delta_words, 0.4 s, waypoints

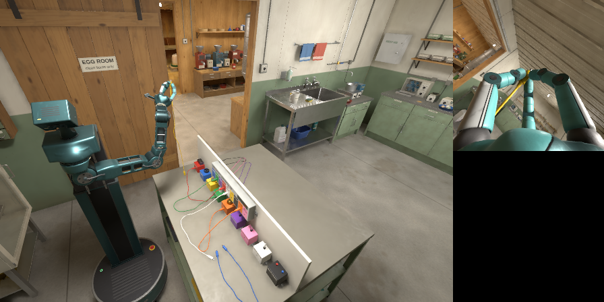R -328 373 1246, 25 -60 76, 73 -40 -56, 9, tips 0 -15 152, 9 5 151, -12 7 152. Base. Camera 1943, 2 56 83, 100 -3 0

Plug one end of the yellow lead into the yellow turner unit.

R right 1 down 24 near 5 tipaway 0 close 9t500503499i499500499m502496498 B500500500
